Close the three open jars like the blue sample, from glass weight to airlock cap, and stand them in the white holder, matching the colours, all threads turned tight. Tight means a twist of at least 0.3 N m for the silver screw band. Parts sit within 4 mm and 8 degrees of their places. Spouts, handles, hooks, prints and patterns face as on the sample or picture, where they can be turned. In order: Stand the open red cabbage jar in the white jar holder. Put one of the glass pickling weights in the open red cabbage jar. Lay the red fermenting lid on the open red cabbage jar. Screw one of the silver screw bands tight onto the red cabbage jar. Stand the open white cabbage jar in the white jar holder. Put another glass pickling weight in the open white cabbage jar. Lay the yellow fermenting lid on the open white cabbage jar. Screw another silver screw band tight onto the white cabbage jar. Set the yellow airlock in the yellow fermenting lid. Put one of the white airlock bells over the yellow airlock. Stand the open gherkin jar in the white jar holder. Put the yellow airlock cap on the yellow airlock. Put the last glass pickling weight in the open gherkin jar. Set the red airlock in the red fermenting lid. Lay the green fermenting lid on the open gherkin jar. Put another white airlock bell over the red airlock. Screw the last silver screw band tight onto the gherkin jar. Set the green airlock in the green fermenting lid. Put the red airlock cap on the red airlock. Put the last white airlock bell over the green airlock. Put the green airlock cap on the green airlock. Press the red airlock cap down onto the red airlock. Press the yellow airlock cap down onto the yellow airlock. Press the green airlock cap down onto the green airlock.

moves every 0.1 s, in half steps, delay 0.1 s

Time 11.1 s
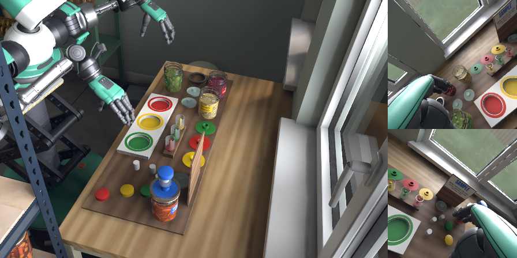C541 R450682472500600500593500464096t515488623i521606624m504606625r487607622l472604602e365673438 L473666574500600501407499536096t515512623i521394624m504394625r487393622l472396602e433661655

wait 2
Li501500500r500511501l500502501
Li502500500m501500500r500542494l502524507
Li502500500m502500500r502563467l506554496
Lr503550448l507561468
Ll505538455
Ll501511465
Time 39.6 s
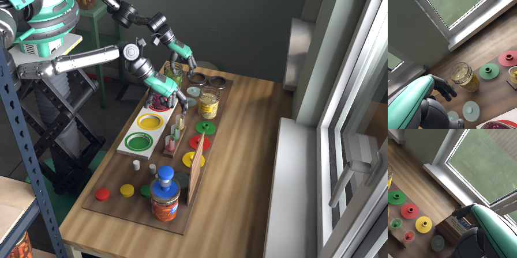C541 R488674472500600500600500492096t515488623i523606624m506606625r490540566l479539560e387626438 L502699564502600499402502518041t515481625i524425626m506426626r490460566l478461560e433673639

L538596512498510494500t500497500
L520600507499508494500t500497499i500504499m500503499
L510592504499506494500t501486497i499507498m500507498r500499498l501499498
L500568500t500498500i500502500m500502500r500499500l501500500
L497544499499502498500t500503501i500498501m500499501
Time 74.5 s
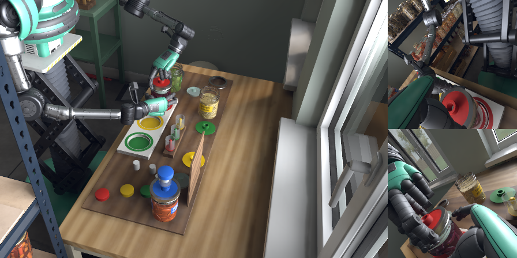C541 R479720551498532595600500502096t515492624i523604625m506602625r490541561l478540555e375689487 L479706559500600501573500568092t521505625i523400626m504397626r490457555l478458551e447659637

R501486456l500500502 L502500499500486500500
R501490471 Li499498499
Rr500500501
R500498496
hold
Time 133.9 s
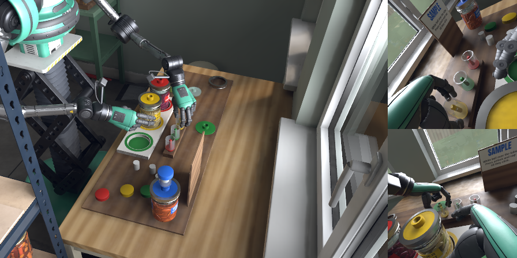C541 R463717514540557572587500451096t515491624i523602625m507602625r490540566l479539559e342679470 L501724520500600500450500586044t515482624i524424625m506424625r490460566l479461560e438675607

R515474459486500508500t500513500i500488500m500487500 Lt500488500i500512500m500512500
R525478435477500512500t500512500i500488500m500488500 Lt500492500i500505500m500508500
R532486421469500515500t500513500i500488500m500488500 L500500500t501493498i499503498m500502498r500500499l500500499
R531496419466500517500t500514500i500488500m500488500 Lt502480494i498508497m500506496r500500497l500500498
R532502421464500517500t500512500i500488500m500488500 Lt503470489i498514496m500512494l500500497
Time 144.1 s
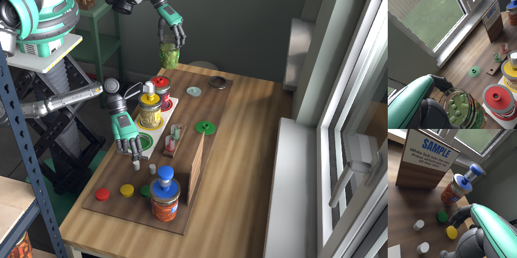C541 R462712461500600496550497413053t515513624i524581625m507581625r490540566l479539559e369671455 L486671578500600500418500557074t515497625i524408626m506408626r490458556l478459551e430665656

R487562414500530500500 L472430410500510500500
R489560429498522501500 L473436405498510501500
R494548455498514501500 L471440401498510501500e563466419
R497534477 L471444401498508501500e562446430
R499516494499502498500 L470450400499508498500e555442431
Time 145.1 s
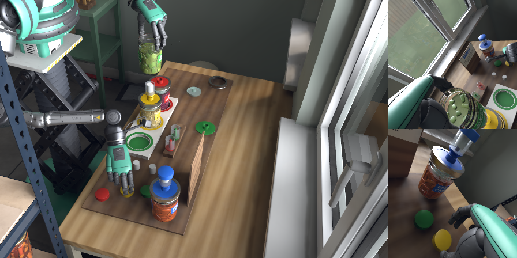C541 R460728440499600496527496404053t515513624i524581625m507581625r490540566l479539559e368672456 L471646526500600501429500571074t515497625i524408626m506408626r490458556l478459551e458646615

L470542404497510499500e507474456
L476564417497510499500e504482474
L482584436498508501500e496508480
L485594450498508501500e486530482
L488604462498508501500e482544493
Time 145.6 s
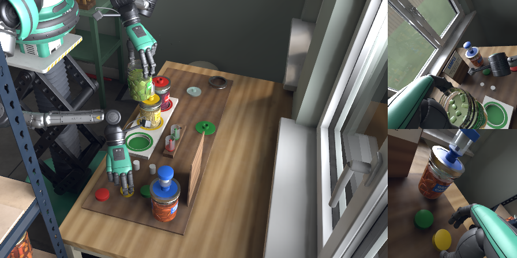C541 R459728440499600496527496404053t515513624i524581625m507581625r490540566l479539559e368673456 L465662504500600501435500576074t515497625i524408626m506408626r490458556l478459551e459643603

L492606471497510499500e480546500
L493610479497508499500e479546507
L496608486498508501500e480544509
L497602493498506501500e480540509
L498592496e482536508
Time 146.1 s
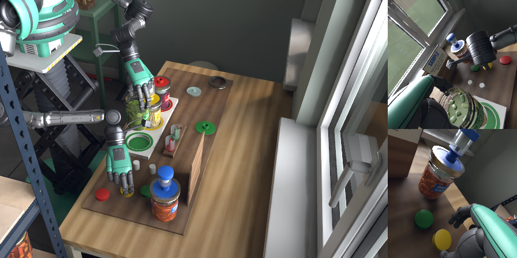C541 R459728440499600496527496404053t515513624i524581625m507581625r490540566l479539559e368672456 L463689498500600500441500581074t515497625i524408626m506408626r490458556l478459551e454653602

L497566499499502498500e485524506
L498540501
L498514501
hold
hold
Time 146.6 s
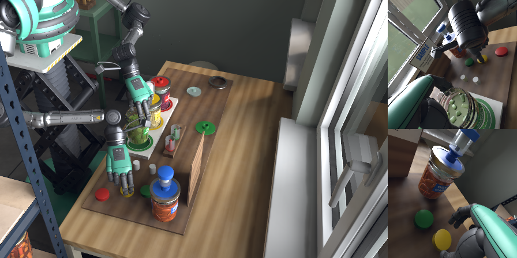C541 R459728440499600496527496404053t515513624i524581625m507581625r490540566l479539559e368672456 L463703497501600500442500581074t515497625i524408626m506408626r490458556l478459551e451659603

hold
hold
hold
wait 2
R500504500 L501502502
R500512500 L502510504
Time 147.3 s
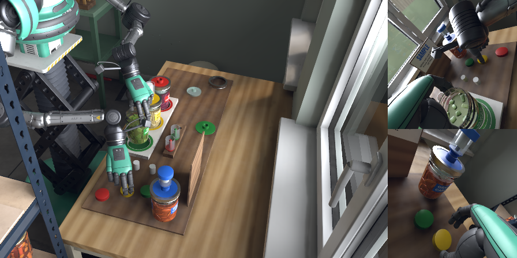C541 R459728440499600496527496404053t515513624i524581625m507581625r490540566l479539559e368672456 L463703497501600500442500581074t515497625i524408626m506408626r490458556l478459551e451659603

R500524500 L500520504
R501530502 L499522503t502470498i498517500
R498528501 L498522501
R500518500 L499516498
R500510500
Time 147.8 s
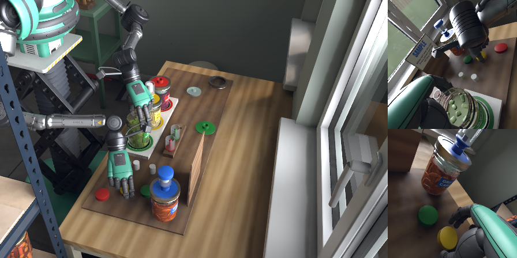C541 R460735440499600496527496404053t515513624i524581625m507581625r490540566l479539559e368674458 L463709498501600500442500581074t515497625i524408626m506408626r490458556l478459551e449661604

L498498501
hold
R498498501
Rt500503500i500497500m500497500 L500500500t501477499i499512500m500510499
Rt500508500i500491500m500492500 L500498500t500492500i500504500m500503500
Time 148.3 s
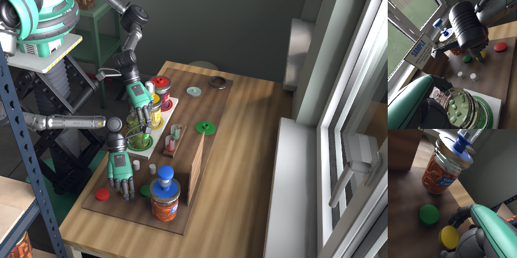C541 R460736440499600496527496404052t515513624i524581625m507581625r490540566l479539559e369674458 L463709498501600500442500581074t515497625i524408626m506408626r490458556l478459551e449662604

Rt500512500i500488500m500488500 Lt500501500i500499500m500499500
Rt500501500i500499500m500499500 Lt500501500i500499500m500499500
Rt501507499i499499500m500498499r500500499l500500499 L500494500t500501500i500498500m500498500
Rt502515497i499496499m499495498r500500497l500500497 L501490502t500501500i500498500m500497500
Rt502519496i499491498m499491497 L501484502t500504500i500495500m500493500r500501501l500501501
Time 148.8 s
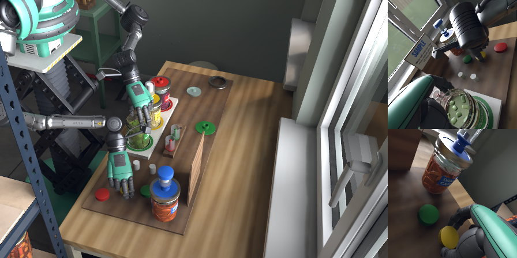C541 R459735440499600496527496404040t515520624i524575625m507574625r490540566l479539559e369674458 L463709498501600500442501581080t515501625i524406626m506406626r490458556l478459551e449662604

Rr500500497l501501497 L500472500t500506500i500495500r500503503l500501504
R500498500t501518496i499489498m500489497r500500497 L500462500t500505500r500501506l500501503
R500490500r500500497l501501498 L498464501t500502500r500501505l501501506
R500480500t501519496m500490498r500500497l500500498 L498474501i500499500l501501504
R500474500m500491498r500500497l500500498 L500486500r500500502l501501504
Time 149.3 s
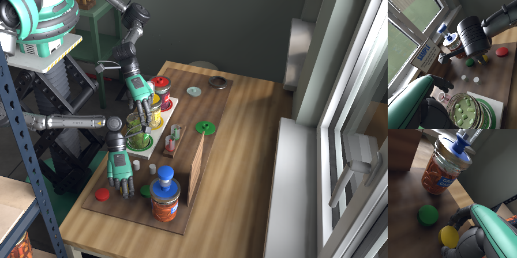C541 R460734440500600496527496404037t515521624i524573625m506573625r490540561l479540555e368674458 L463701498501600500442501581092t515507625i524400626m506400626r490460562l478460557e451660604

R500476500 L500494500r500500502
R500484500r500501497l500501498 Lm501500500r500500502
Lr500500502
hold
Rr499501499l500501499
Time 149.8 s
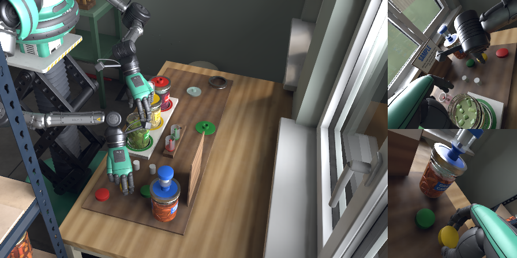C541 R460730440500600496527496404037t515521624i524573625m506573625r490541557l479541552e368673457 L463700498501600500442500581092t515507625i524399626m507400626r490460565l479461559e451659603

Lr500500501
hold
Rt500519495r500502499 L500500500
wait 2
L500486500t500496500i500505500m500505500
L502470504500496500500t500491500i500511500m500510500e509484501
L508440514500492500500t500490500i500510500m500511500e516476506
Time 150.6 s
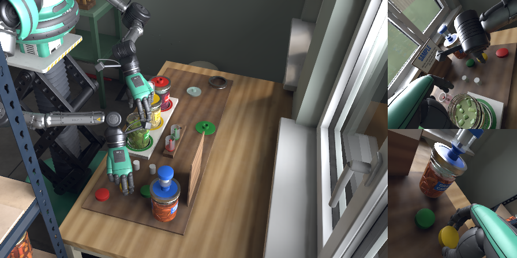C541 R460730440499600496527496404037t514521624i524573625m506573625r490543556l478542551e368673457 L463700498501600500442500581090t515505625i524401626m507401626r490460566l479461559e451659603

R499498503 L516422528500486500500t500491499i500510499m500511499e519472514
R500488504 L528418551498478501500t500491500i500510500m500512500e518476532
R501472508500498500500 L540430574498472501500t500490500i500511500m500512500e517480549
R505448526500490500500 L552452591499468498500t500489500i500512500m500512500e511486567
R505432548500484500500 L557474599499466498500t500491500i500511500m500505500
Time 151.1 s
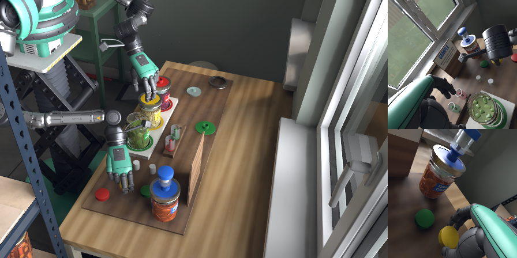C541 R460728440500600496528496404037t514521624i524573625m506573625r490543556l478542551e368673457 L468683507501600499430502572056t515490625i524419626m507420625r490460566l479461559e455653610

R510424570500476500500e503484486 L560490605499466498500t500491500i500505500m500505500
R509428583500468500500t502519496 L559504608500466500500t500499500
R511432593500464500500 L558514606500466500500t500493499i499505499m500507499r500499498l500500499
R511436597501464502500 L559520603502464499500t500497500i500502500m500502500r500499500l500500501
R513440601501462502500 L560524600501464497500t500493499i500504499m500502499r500500499l500500499
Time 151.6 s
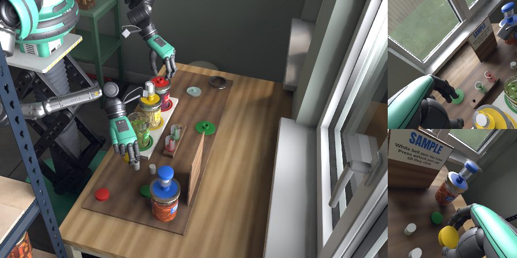C541 R462712455500600496545496411037t514521624i524573625m506573625r490543556l478542551e369670454 L482680530502600498414503551037t515480625i524428626m507429625r490460566l479461559e453653630

R514442600500462500500 L557528599501466497500t499500500i500498500m500498500r500500501l500500501e478494566
R513444601500462500500 L557534599499466498500t500501500e475492563
R513444601503464501500 L556538600499464498500r500500501e474494557
R513444603503464501500 L554544597501464497500
R513446603500462500500 L553550595501466497500
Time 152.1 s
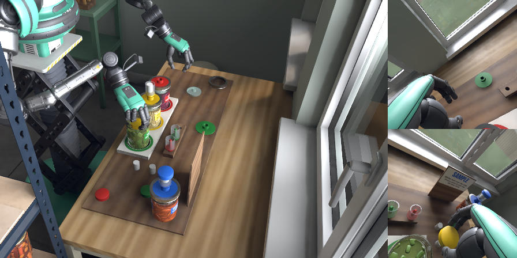C541 R465696483501600496574497433037t514521624i524573625m506573625r490543556l478542551e377672457 L498688559504600499402504519032t515476624i523430625m507430625r490460566l478461560e447652646

R513446603500462500500 L553560588501466497500
R513448603500462500500e562498532 L549568584501466497500
R514454605502464499500e566496537 L542580573501466497500
R514460605502466499500e564496542 L536590563501470497500
R511478597503474501500 L526598546499476498500
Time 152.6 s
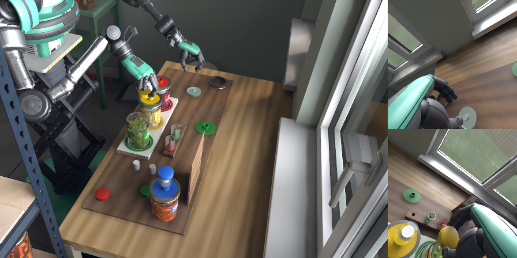C541 R469684507502600496590497457037t514521624i524573625m506573625r490543556l478542551e393672465 L510702579506600501401506492032t515477624i523429625m507430625r490460566l478461560e441654653

R509494583501480502500 L517592530499482498500
R505514552500488500500 L509570516501488497500
R502522525 L502544506502494499500e499512487
R501518506 L500520500e502502495
hold
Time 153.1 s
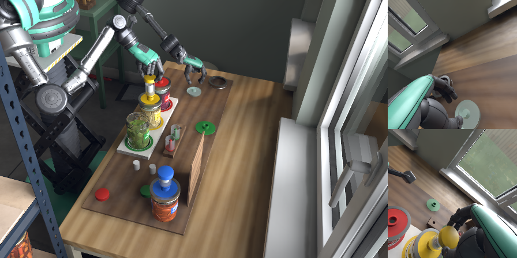C541 R471683527502600497597497475037t514521624i524573625m506573625r490543556l478542551e401673474 L515724588507600502404507474032t515477624i523429625m507430625r490460566l478461560e439660650

hold
hold
R497504499t503519496i498490498 L500506500
R497510499 L502514499
R497518499 L501524497
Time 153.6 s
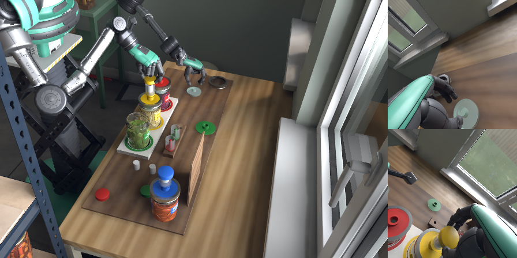C541 R471684528502600497597497475037t514521624i524573625m506573625r490543556l478542551e400674474 L515726588507600502404507474032t515477624i523429625m507430625r490460566l478461560e439660650

R499520498 L501530497
R500518500 L500528500
R500514500 L500520500
L500510500
hold
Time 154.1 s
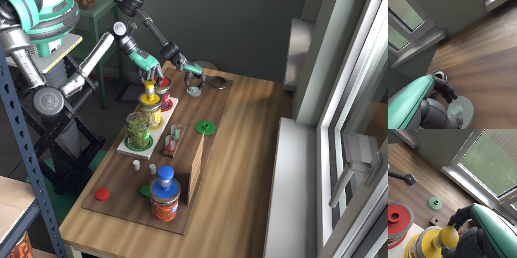C541 R471688527502600497597497475037t515521624i523573625m506573625r490543556l478542551e398675473 L515732588506600502404507474032t515477624i523429625m507430625r490460566l478461560e439662647

hold
R500504500
Rt500515497i499493499m501493498 Lt500497500i500502500m500502500
Rt500505499i500497499m500498499 Lt500491500i500507500m500508500
R500502500t500499500i500501500m500501500 Lt500488500i500511500m500511500
Rt500499500i500501500 Lt500493500i500508500m500507500
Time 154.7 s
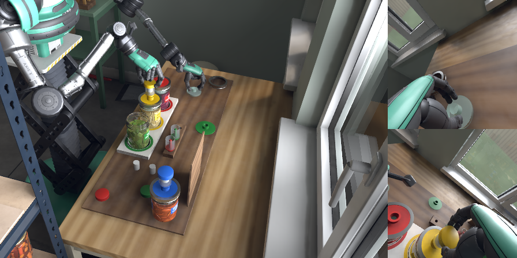C541 R471688527502600497597497475038t515520624i524574625m506573625r490543556l478542551e398675473 L515733588507600502404507474027t515473624i523432625m507432625r490460566l478461560e439663647

R500498500t500498500i500502500m500502500 Lt500498499i500499500m500499500r500500499l500500499
R498488501t500498500i500502500m500502500 Lt501492497i500499499m499501498r500500497l501500497
R500474500500498500500t500497500i500503500m500503500 Lt501488495i499502498m499503497
R505458491502494499500m500503500r500499501l500499501 Lt501490496m499505497r500500497l501499497
R512450477504488498500i500501500m500502500r500499502 L498496501t500492498i499505499m500507498r500500497l501500497
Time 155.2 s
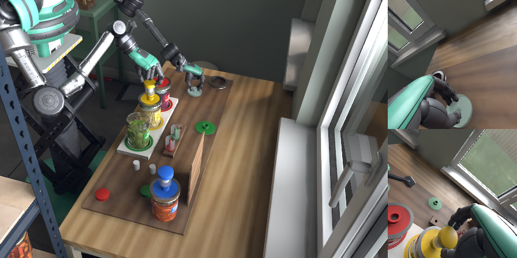C541 R471686527502600498597497475045t515517624i524577625m506576625r490543556l478542551e399674473 L516733588507600502404507474016t516467623i523436625m506436625r490460564l479461558e439663647

R525470452505472496500r500498506l501498505 L498486501r500500497l501500498
R539498429507458495500r500499504l501499504 L499470498i500505499r500500497l500500498
R547528411510448493500r500499507 L498444494i500504499r500500497l500500498
R548544403513440495500r500499505l500499504 L496418491500504500500
R550556403515436494500r500499503l500499504 L493400488500506500500t500488497i499504499m500506498r500499498l500499498e512464523
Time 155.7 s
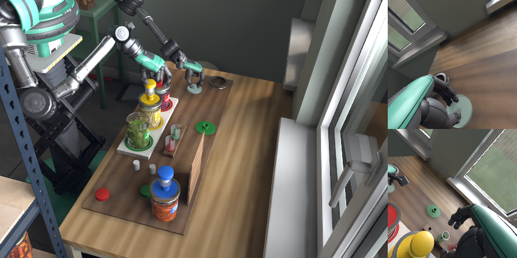C541 R477681517504600502600496497048t515516624i524578625m506578625r490541561l479540555e393670462 L515729588507600502404507475015t515467624i523438625m506437625r490460560l479461554e439661649

R550562407516436496500r500500502 L488392481500510500500t500487496i499505499m500507498
R548574414516438496500 L483392470500510500500t500485495i499506498m500508497r499499498
R543582423516440497500 L476396460500512500500r499499499l500499499
R533590440514446498500 L471404447501514502500i499507498m499510496
R524586459513454499500 L465412439501514502500r500499499l500499499
